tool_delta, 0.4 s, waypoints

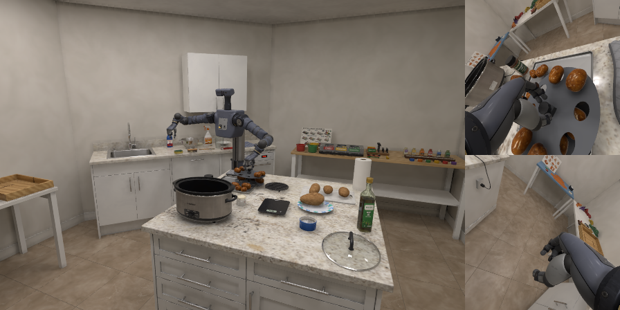R -585 427 2632, 0 100 1, -50 0 -87, 22, tips 15 21 124, 15 73 126, 7 43 74, -10 40 66, -21 39 59. L 132 587 2075, 1 100 0, 96 -1 27, 31, tips 15 -24 124, 24 -70 125, 6 -70 125, -10 -40 63, -21 -39 59. Base. Camera 715, 0 22 97, 100 0 0

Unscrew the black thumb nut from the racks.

R499500500500500499501t500500500i500500500m500500500r500500500l500500499 L499499499501499578490t500499500i500511500m500511500r500500502l500500501
